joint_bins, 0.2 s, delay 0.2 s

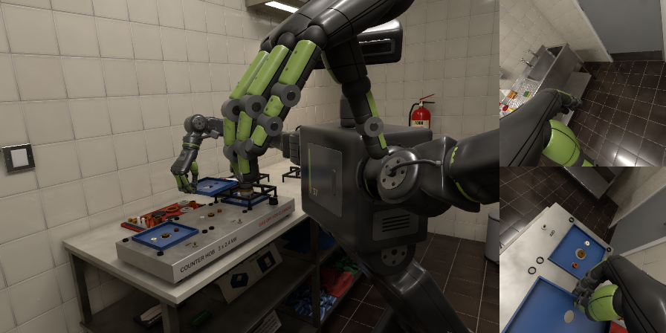R joints 90 91 -76 107 102 -82 -20, 366 -433 1048, -20 -14 -97, 78 57 -24, 0, tips 15 41 124, 23 52 125, 6 53 125, -10 43 56, -22 42 51. L joints 27 114 16 100 115 -90 16, 325 427 1302, 0 0 -100, -100 0 0, 96, tips 15 12 123, 21 -106 124, 4 -106 125, -13 -107 122, -28 -104 102. Torso joints 430. Base. Camera 437 666 1350, -24 -95 -21, -96 26 -6

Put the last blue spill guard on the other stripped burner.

119 130 121 131 124 143 126 0 128 128 128 128 128 128 128 128 128 128 128 128 128 128 128 128 128 128 128 128 128 128 255 128 128 128 128 128 128 128 128 128 128 128 128 128 128 128 128 128 128 128
